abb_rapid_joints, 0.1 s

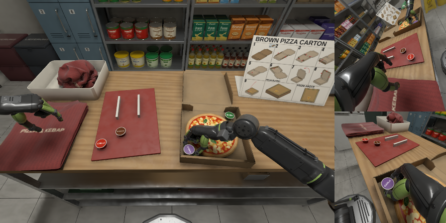R joints 28 47 -45 111 76 -56 10, 384 -87 33, -32 39 -86, 77 64 0, 19, tips 15 23 124, 15 69 125, 7 45 63, -10 42 56, -22 41 51. L joints 63 88 -69 93 133 -60 -70, 421 405 156, 9 -16 -98, -50 85 -18, 39, tips 18 -8 124, 21 -81 126, 7 -44 74, -10 -41 66, -21 -39 60. Torso joints 432. Base. Head 0 49. Camera 100 1 578, 66 0 -75, 0 -100 0
T_ROB_R: MoveAbsJ [27.8,46.5,-44.6,111.2,76.5,-55.7,9.8], vmax, fine, tool0;
T_ROB_R: g_MoveTo 19.2;
T_ROB_R: Set_thumb [15.2,22.9,124.1];
T_ROB_R: Set_index [14.7,69.0,125.4];
T_ROB_R: Set_middle [6.5,45.2,62.7];
T_ROB_R: Set_ring [-10.4,42.2,56.2];
T_ROB_R: Set_little [-21.8,41.4,50.9];
T_ROB_L: MoveAbsJ [63.1,87.8,-69.5,92.6,132.8,-60.2,-69.7], vmax, fine, tool0;
T_ROB_L: g_MoveTo 39.4;
T_ROB_L: Set_thumb [18.2,-7.8,124.2];
T_ROB_L: Set_index [21.5,-80.9,125.9];
T_ROB_L: Set_middle [6.6,-43.5,74.0];
T_ROB_L: Set_ring [-9.7,-40.7,65.7];
T_ROB_L: Set_little [-21.5,-38.9,59.7];
Set_torso [431.6];
Set_base [0.0,0.0,0.0];
Set_head [-0.1,48.7];

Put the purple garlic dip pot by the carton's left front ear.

T_ROB_R: MoveAbsJ [26.7,46.0,-45.1,109.8,76.0,-54.4,8.2], vmax, fine, tool0;
T_ROB_R: g_MoveTo 4.1;
T_ROB_R: Set_thumb [16.2,34.7,121.5];
T_ROB_R: Set_index [16.4,57.5,123.5];
T_ROB_R: Set_middle [6.6,44.4,63.3];
T_ROB_R: Set_ring [-10.6,42.4,56.0];
T_ROB_R: Set_little [-21.4,41.4,50.8];
T_ROB_L: MoveAbsJ [63.1,87.9,-69.5,92.7,132.8,-60.1,-69.7], vmax, fine, tool0;
T_ROB_L: g_MoveTo 39.5;
T_ROB_L: Set_thumb [18.3,-7.8,124.1];
T_ROB_L: Set_middle [6.7,-43.6,73.5];
T_ROB_L: Set_little [-21.1,-39.0,59.2];
Set_base [0.0,-0.2,0.0];
Set_head [0.0,48.6];
